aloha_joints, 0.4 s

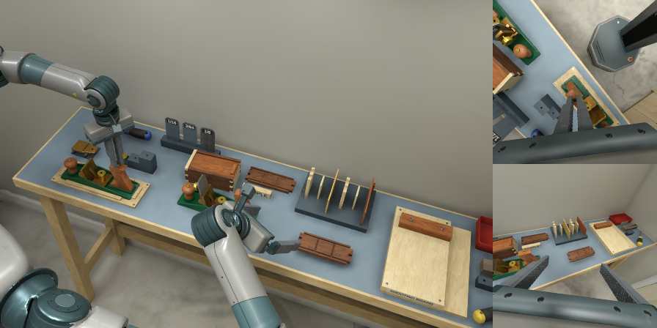R joints 56 67 -27 138 -123 103 61, 565 -415 236, 73 -15 -67, -21 -98 0, 128. L joints 104 34 -94 111 -78 89 -28, 546 129 134, 0 -1 -100, -97 26 0, 10. Torso joints 674. Base. Camera -80 -747 1200, 58 38 -72, 59 -81 4
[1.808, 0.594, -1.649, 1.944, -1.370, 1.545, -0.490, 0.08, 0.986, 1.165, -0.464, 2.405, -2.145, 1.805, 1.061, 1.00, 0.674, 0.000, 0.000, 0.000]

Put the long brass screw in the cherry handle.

[1.755, 0.599, -1.581, 1.950, -1.399, 1.593, -1.510, 0.00, 0.985, 1.165, -0.465, 2.406, -2.146, 1.804, 1.062, 1.00, 0.675, 0.000, 0.000, 0.000]
